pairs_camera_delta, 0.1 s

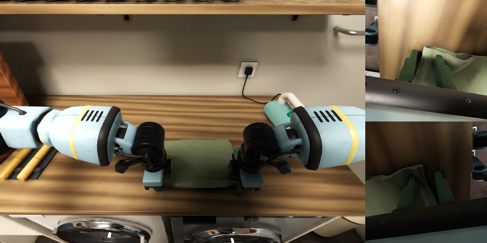R 177 200 500, -1 73 68, 0 68 -73, 30. L -76 197 503, 1 72 69, -1 -69 72, 31. Base. Head 0 42. Camera 503, 0 -74 -67

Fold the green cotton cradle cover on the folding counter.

R: position x=+1 y=+16 z=-9 rotation rx=-1.2 ry=+0.0 rz=+0.0 | L: position x=-1 y=+14 z=-10 rotation rx=-1.5 ry=+0.0 rz=+0.0 | base forward=+0 left=+0 turn_left=+0.0 | head pan=+0.0 tilt=-0.1
